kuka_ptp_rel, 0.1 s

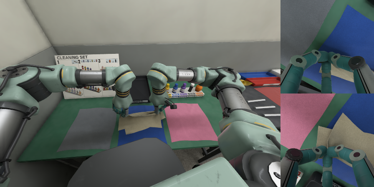R joints 86 46 -81 128 -137 133 134, 382 -224 72, -3 -14 -99, 20 97 -14, 0, tips 0 -9 144, 5 4 142, -6 4 142. L joints 99 6 -97 102 -120 111 18, 422 -20 73, 3 14 -99, 75 -65 -7, 0, tips 0 7 146, 7 -1 144, -7 -6 145. Torso joints 265. Base. Head -17 43. Camera 105 -26 506, 70 -22 -69, -30 -96 0

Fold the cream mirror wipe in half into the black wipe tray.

R: PTP_REL {A1 -0.39, A2 -0.04, A3 -0.54, A4 -1.58, A5 -0.48, A6 -0.92, A7 -1.02}
R: GRIP(15.8)
L: PTP_REL {A1 -0.55, A2 -0.07, A3 -0.27, A4 -1.38, A5 -0.24, A6 -0.83, A7 -0.80}
